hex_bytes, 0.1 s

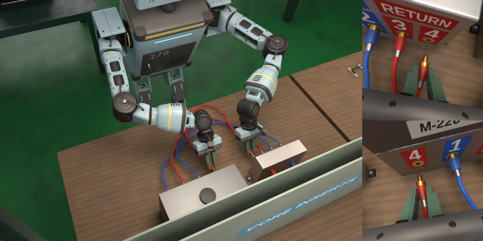R 166 1125 590, 24 80 -54, -91 -1 -41, 16. L 339 1127 666, 18 89 -41, -91 -1 -41, 16. Base. Camera 2015, 3 81 59, 100 -3 0

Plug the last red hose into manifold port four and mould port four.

815804827800800800FFF81A803829800800800FF2800800800
